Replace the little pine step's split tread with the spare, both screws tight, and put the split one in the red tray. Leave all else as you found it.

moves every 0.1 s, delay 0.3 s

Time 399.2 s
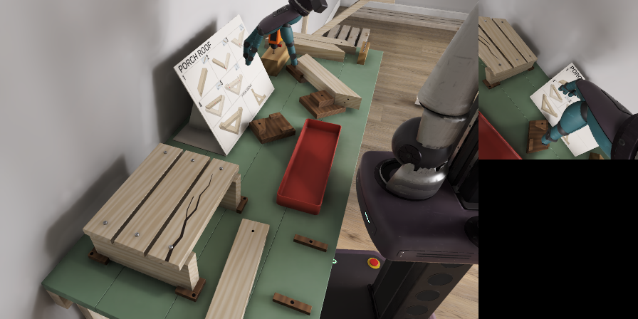C542 R521606458500600500400500507096t515488623i521606624m504606625r487607622l472604602e599534390

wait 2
Ri501500500r500489501l500498501
Ri502500500m501500500r500458494l502476507
Ri502500500m502500500r502437467l506446496
Rm502500500r503450448l507439468
Rl505462455
Rl501489465
Rl500500486
Rt500501500i500499500m500499500r500501495l500501494
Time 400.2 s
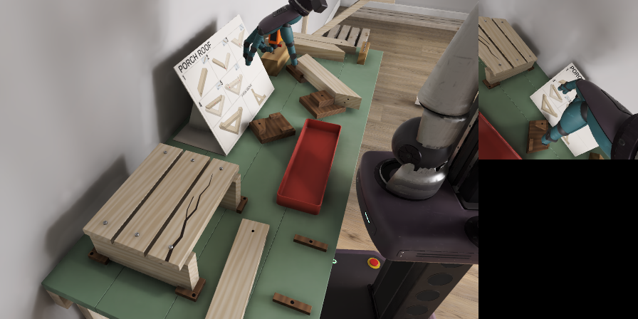C542 R521606458500600500400500507096t515488623i523605624m506606625r489543590l477549597e599534390

R503503510498505500500t500512501i500485501m500488500
R507509525494512500500
R511513538491518502500t500513501i501488500m500488500
R513516545490521504500t500505500m500495500
R517519553489525508500t500504500m500495500
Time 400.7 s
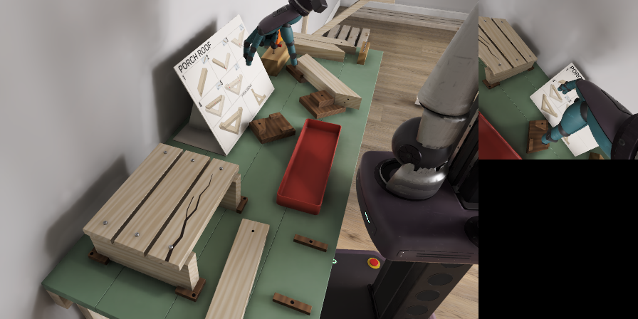C542 R522606458500600500400500508096t515491624i523601625m506603625r490540567l478538560e599534390

R520523561488530511500t500505500i500498500m500498500r500500499l500501499
R524528574486537514500t500510500i499496500m500496499r500500497l501501498
R528532586484543517500t500501500i500501500m500499500r500499500l501500500
R530534589484544518500t500497500i500502500r500500501l500500501
R529533584485542518500
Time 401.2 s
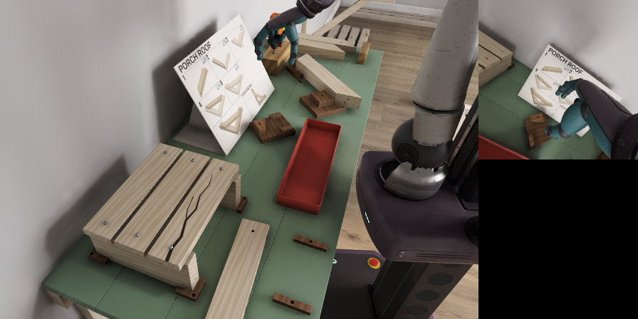C542 R527613477490599486408496538070t515504624i524588625m506590625r490540566l478539560e591534400

R527530576487539517500
R525528571488537516500
R526530575487539517500
R527533582486543519500
R528535584485544520500
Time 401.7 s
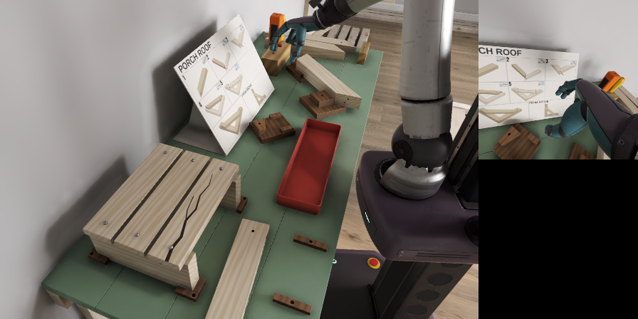C542 R537626511456588481447492584069t515505624i524589625m506589625r490540566l478539560e583540423

R526533579487542519500
R522528568489537517500
R517523556492532514500
R514519547495528512500
R512517543499525512500
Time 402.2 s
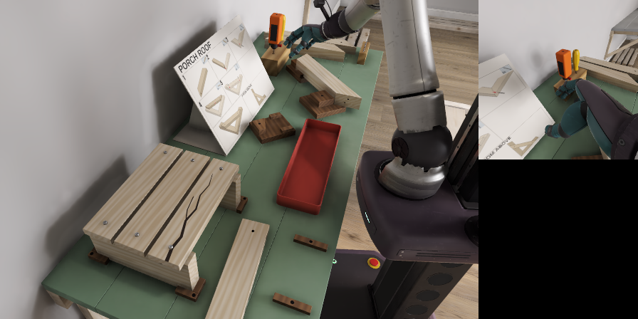C542 R548638544429570499503504600070t515505624i524589625m506589625r490540566l478539560e580553444

R509513533500520509500
hold
R501502507501506502500
hold
hold
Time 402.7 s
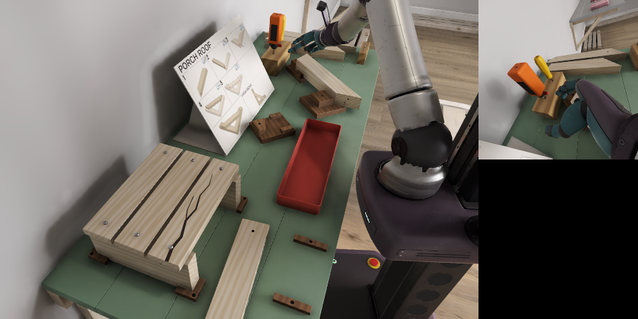C542 R555647566422557525539515591070t515505624i524589625m506589625r490540566l478539560e580563456

hold
R500499499
hold
hold
R501498498
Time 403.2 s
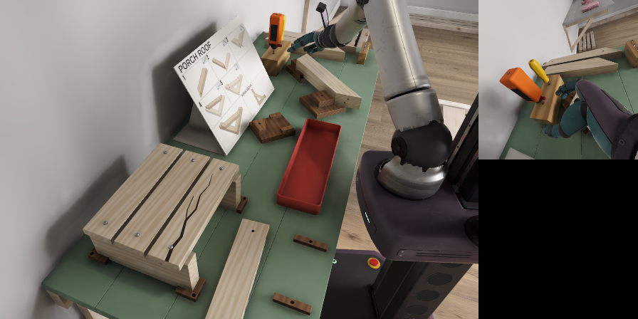C542 R555647568422556529544515589070t515505624i524589625m506589625r490540566l478539560e579564457

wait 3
R498500500
R487506504
R475513508
R471517509
R474515508
R480509506
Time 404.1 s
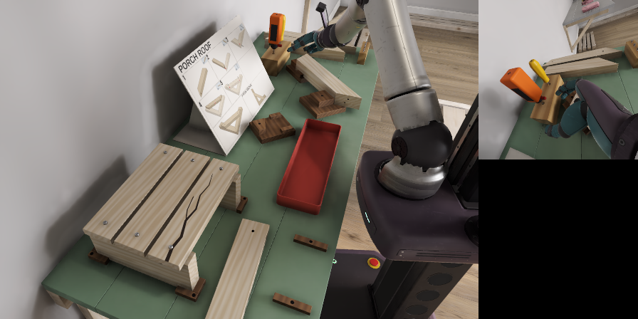C542 R555648568422555529544515589070t515505624i524589625m506589625r490540566l478539560e579565457

R483503505
R485500505
R486499505
hold
hold
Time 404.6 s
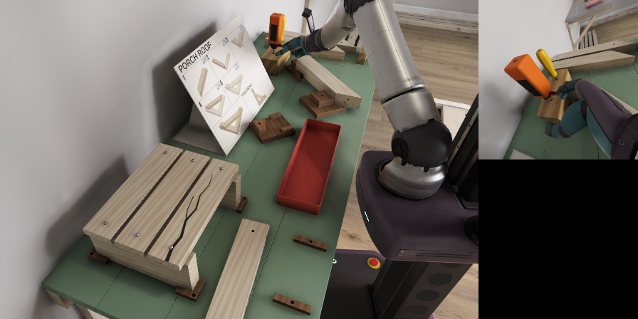C542 R544653572422556529544515589070t515505624i524589625m506589625r490540566l478539560e575570460

hold
R497500499
Ri500498501
hold
hold
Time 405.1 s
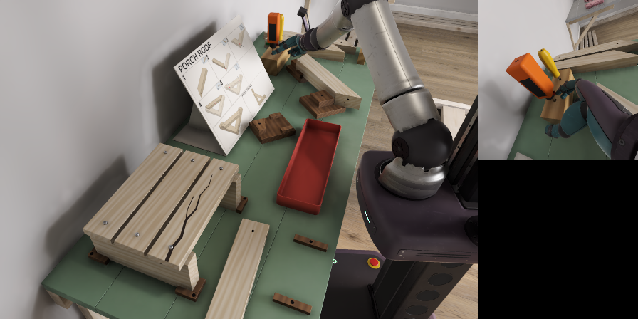C542 R541653574422556530544514588070t515505624i523590625m506589625r490540566l478539560e573572461

Ri501497500
R503499497
R512498493
R524494495t500502500i500499500m500499500
R537488505503498499500t500511500i500496500m500495499r500500498l501500499
R542482518504498498500t501521499i499492500m500490499r500500497l501500497
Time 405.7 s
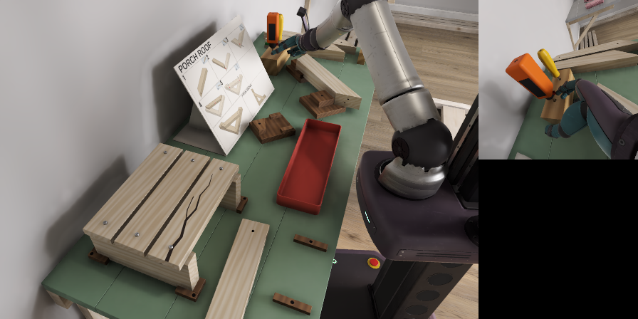C542 R541653574422556530545514588070t515504624i524590625m506589625r490540566l478539560e573572461

R535476527506497497500t500499500i500498500m500499500r500500501l501500500
R514472528506497496500t500493500r500500502l500500501
R488472522507498496500r500500502
R466476515506498496500t500496500
R455486510506499497500
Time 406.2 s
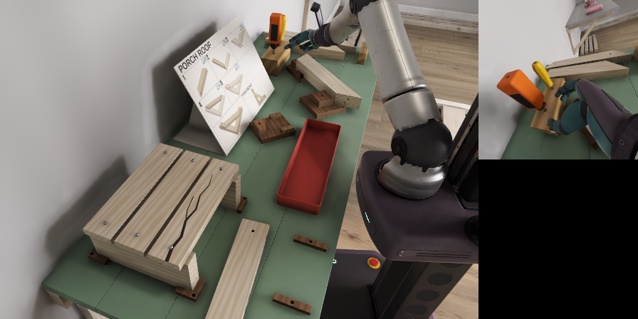C542 R554648577423556530543510590050t516518624i523583626m506582625r490540564l479539558e579571462

R458495508504499498500
R468503506
R480505505
R490504502
hold
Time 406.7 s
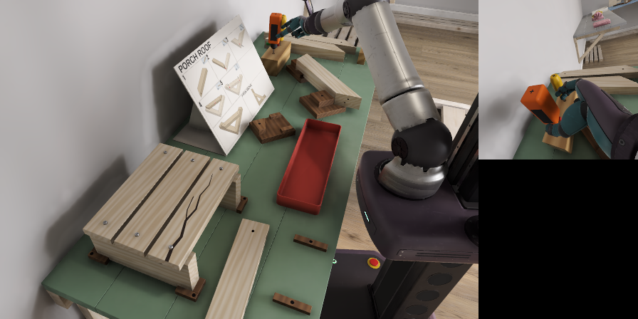C542 R543640585425557532540501592064t515507625i524586625m506586625r490540566l479539560e575574463

hold
Rt500504500i500495500m500495500
hold
Rt500504500i500495500m500495500
Rt500504500i500495500m500495500
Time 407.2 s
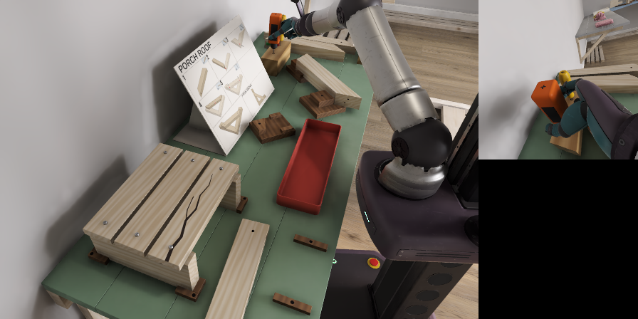C542 R538642586425558533540500592064t515507625i524586625m506586625r490540566l479539560e573577464

Rt500504500i500495500m500495500
Rt500504500i500495500m500495500
Rt500504500i500495500m500495500
Rt500504500i500494500m500495500
Rt500504500i500494500m500495500
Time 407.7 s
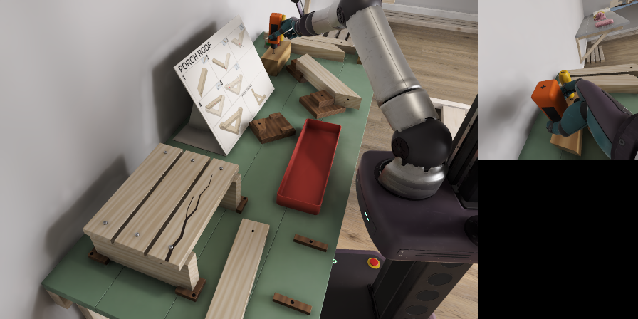C542 R538642586425557533540500592050t515513625i524578626m506578625r490540566l479539560e573577464

Rt499500500i500494500m500498500
Rt500504499i500498499
Rt501517497i499493498m500493498r500500498l500500498
Rt503529493i498488497m500488496r500500497
Rt503532491i498485496m500485495l501500497
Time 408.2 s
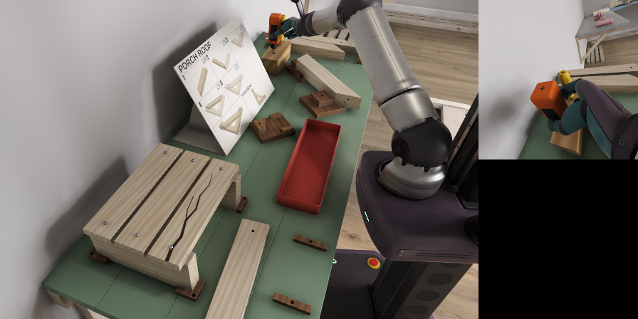C542 R538642586425557533540500592040t515516625i524571626m506573625r490540566l479539560e573577464

Rt503532491i498483496m500484495r500500497
Rm499484494r500500497l501501498
Ri498483495r500500497l500500498
Rt503532490r500500497l500500498
hold
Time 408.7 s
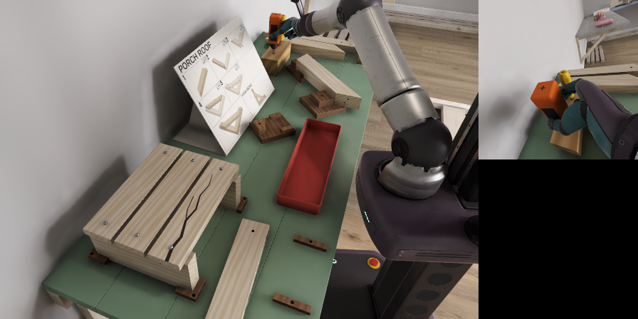C542 R538642586425557533540500592037t515519624i524570625m507571625r490540562l479539556e573577464

Rt503533490m500485495r500501497l500501498
R501498499
R501493499
R501487499r499501498l500501498
R501475499
R501464499
R501456499r500502499
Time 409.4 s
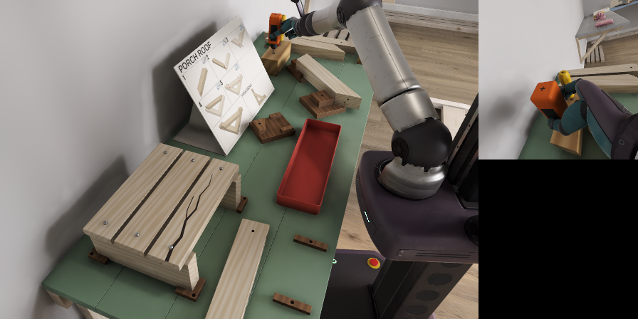C542 R538642586425558533540500592036t515519624i524569625m506571625r491541558l479541553e573576464

R500454497
R498459486500497500500
R494465471500493500500
R491475454500488500500e509466473
R488483443501485500500e512463470
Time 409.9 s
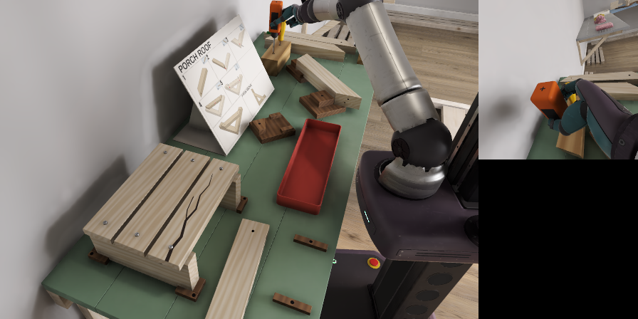C542 R538629586425557533540500592036t515519624i524569625m506571625r490543556l478541551e571572460

R486489437501484500500e514465469
R485492435500484500500
R485493436500484500500t505533490
R485493437500484500500
R485493438500483500500
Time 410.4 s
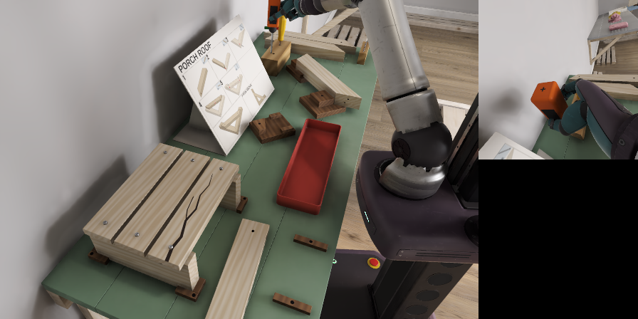C542 R533619569421557521526500597036t514519624i524569625m506571625r490543556l478541551e574558449

R485493437500483500500
R485493436499483500500
R484493434499483500500
R483492432500482500500
R483493431500482500500
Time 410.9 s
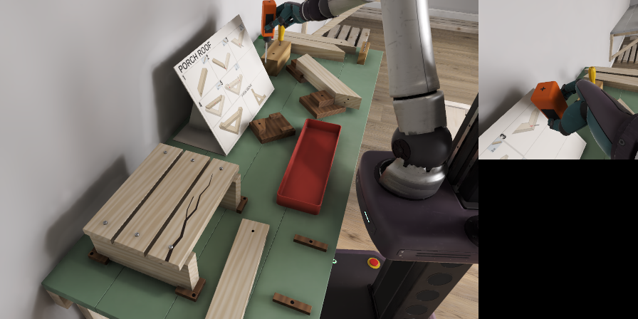C542 R526617543418557504504499600036t515519625i524569625m506571625r490543556l478541551e579548436

R483492429500481500500
R482492428500481500500
R482492426500481500500
R481492426500481500500
R481492426499481500500
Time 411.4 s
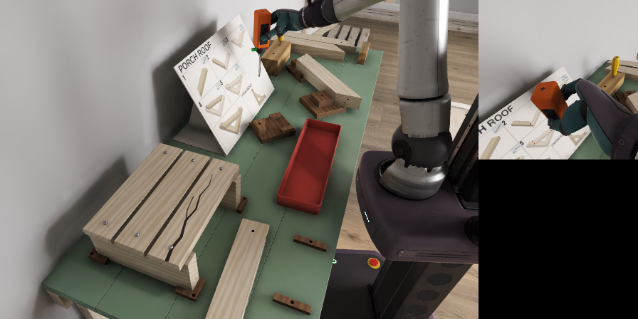C542 R519614515420558484480500598036t515519625i524569625m506571625r490543556l478541551e583540423

R481492426499481500500
R482493428499481500500
R482493429500481500500
R483493432500482500500
R483492433500483500500
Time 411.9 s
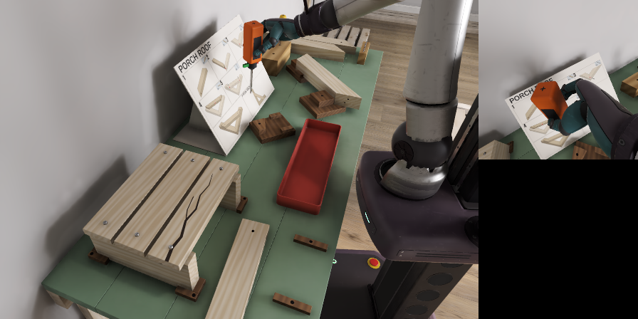C542 R510611484427558463455500589036t515519625i524569625m506571625r490543556l478541551e587536410

R484492435500483500500
R484493436500484500500
R484493438500484500500
R484493439500484500500
R484493439500484500500
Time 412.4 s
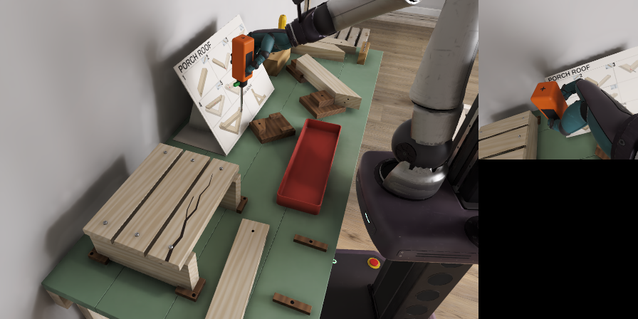C542 R502608455438558446434500575036t515519625i524569625m506571625r490543556l478541551e592534399

R484493437499484500500
R483492435499484500500
R483493435500484500500
R485500442500485500500
R488507453500488500500
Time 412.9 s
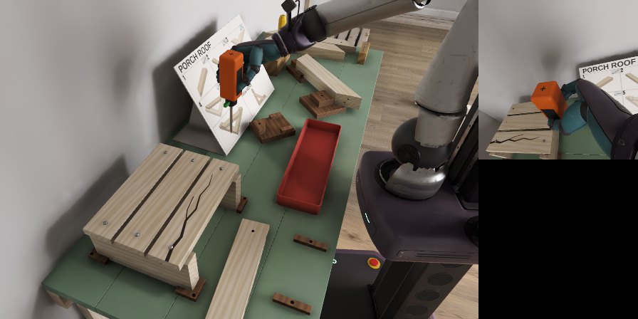C542 R495606429452558434419500558036t515519625i524569625m506571625r490543556l478541551e595534394

R493511471500492500500
R497510486
R500506496
hold
hold
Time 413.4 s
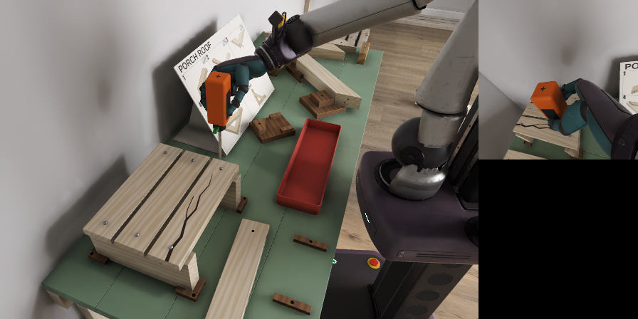C542 R489607406466558426409500542036t515519625i524569625m506571625r490543556l478541551e595534394

hold
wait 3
R502499502
hold
hold
hold
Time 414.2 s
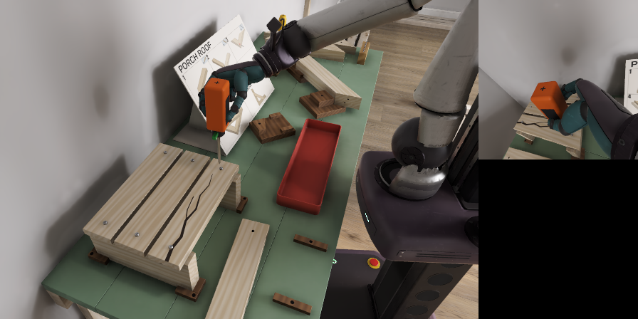C542 R488609405467558425409500540036t515519625i524569625m506571625r490543556l478541551e594534395

hold
R502501500
R502504499
R503505499
R503506498
R502506499
R502507500
